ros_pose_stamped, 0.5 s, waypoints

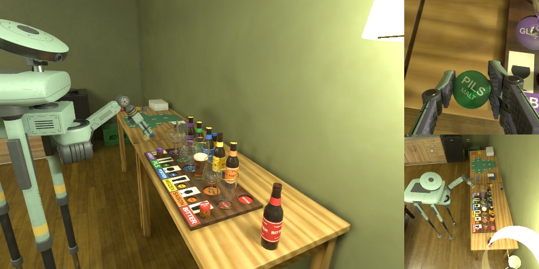R 542 472 133, 51 15 -84, 28 -96 0, 39. Base. Camera 446 -971 602, 29 90 -33, 95 -30 2
pose: {position: {x: 0.5420, y: 0.4717, z: 0.1331}, orientation: {x: -0.951, y: -0.135, z: -0.276, w: 0.041}}
gripper: {position: 0.0394}
base: {forward: 0.0000, left: 0.0000, turn_left: 0.000}

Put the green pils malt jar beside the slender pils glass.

pose: {position: {x: 0.5513, y: 0.3320, z: 0.1499}, orientation: {x: -0.960, y: -0.043, z: -0.277, w: 0.009}}
gripper: {position: 0.0284}
base: {forward: 0.0002, left: 0.0000, turn_left: 0.000}
